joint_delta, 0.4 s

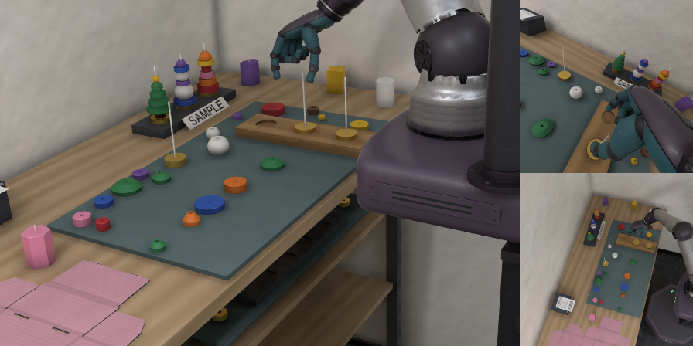R joints 39 44 -14 89 64 58 -87, 499 -280 993, -2 34 -94, 100 8 0, 38, tips 16 10 125, 15 83 126, 6 44 74, -10 40 66, -21 39 60. Torso joints 747. Base. Camera -330 1080 1504, 51 -75 -41, -84 -54 -7

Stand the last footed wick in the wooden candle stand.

R399465528518506422590499t499499500i500501500m500500500r500501500l500500500 B500500500
